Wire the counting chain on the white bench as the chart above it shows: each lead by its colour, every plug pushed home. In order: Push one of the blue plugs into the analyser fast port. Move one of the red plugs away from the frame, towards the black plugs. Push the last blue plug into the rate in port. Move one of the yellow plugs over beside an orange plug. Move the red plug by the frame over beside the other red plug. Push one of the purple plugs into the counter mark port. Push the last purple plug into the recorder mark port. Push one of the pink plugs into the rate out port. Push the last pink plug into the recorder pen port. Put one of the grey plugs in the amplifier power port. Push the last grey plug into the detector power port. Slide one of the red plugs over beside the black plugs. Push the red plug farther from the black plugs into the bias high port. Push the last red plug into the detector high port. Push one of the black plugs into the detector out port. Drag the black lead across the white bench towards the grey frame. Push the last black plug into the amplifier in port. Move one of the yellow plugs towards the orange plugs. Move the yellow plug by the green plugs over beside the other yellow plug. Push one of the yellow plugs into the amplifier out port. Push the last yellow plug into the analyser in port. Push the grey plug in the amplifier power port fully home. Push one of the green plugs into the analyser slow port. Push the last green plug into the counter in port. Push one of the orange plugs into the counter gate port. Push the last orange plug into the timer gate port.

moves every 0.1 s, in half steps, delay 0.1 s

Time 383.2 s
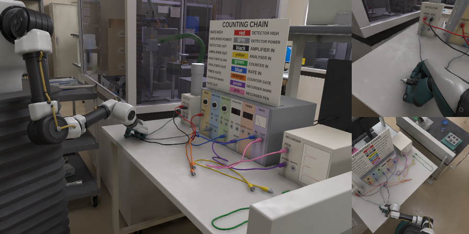C515 R455614580468585542579500561010t518529607i518564608m506544574r490540566l478539560e400575483

Rt500502500i501495500
R498502501t499503500i500495500
Rt499503500i500495500
Ri500497500
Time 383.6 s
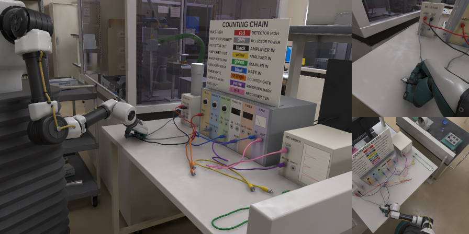C515 R455614580468585542579500561004t518531606i518558608m506544574r490540566l478539560e400575483

Rt500506497i501494497m500500499r500500499l501500499
Rt501512494i503488493m500500497r500500497l501500497
Rt502517491i504484490
Ri501484490m500500497r500500497l501500497
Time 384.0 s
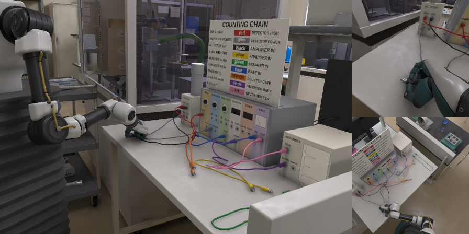C515 R455614580468585542579500561002t518533606i524556608m506544572r490540564l479539558e400575483

Rm500500497r500500497l501500498
Rm500500497l500500498
Rm500500497r500500497l500500498
hold
Rm500500497r500501497l500501498
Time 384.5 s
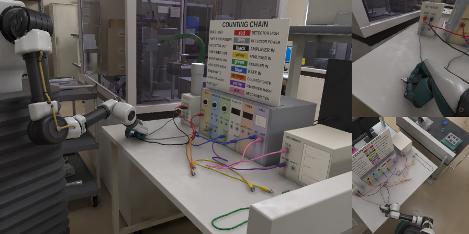C515 R455614580468585542579500561001t518534606i519556607m507544568r490540560l479539554e400575483

hold
Rm500500497r500501498l500501498
R498498501t501515492i503485491r500501498
R498492501t501514493i503486492m500501498l500501499
R500478500r500501499l500501499
R504460499t501510495i502490495m500501499r500501499
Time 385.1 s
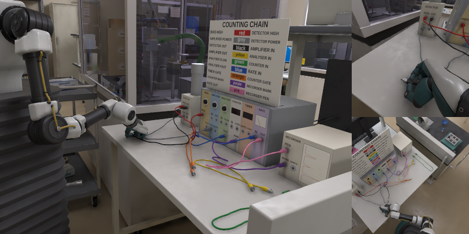C515 R455614580468585541579500561001t518534606i519556608m507544564r490542556l478541551e400575483

R505438496t500506497i501493497
R507418494r499501499
R513408496501506502500t501506497
R527408499501512504500
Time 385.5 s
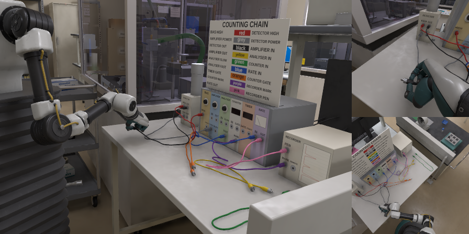C515 R457601579468585542579500561002t517534607i518557609m507545563r490543556l478542551e407572479

R545416504500524506500
R565430508500536508500
R584448511501546510500
R596464509501554512500
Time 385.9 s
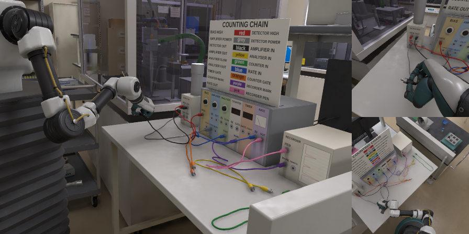C515 R465586579472584547588503548002t518534607i518557609m507545563r490543555l478542551e416569480

R602480506500558515500
R602492501501560516500t501508496i502491495
R601500498501560516500t501509495i502490494
R598502494501560516500t501510494i502489493
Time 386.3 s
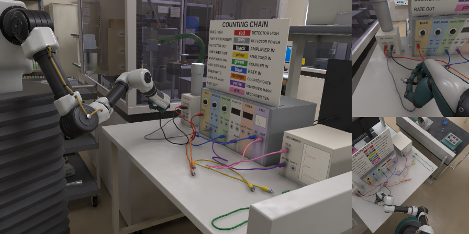C515 R486582581483581556599513511002t518534607i518557609m507545563r490543555l478542551e424568489

R596500493503560516500t501512494i502488493
R591498490503560516500t501513493i503487492
R588498487504560513500
R583502486504560513500
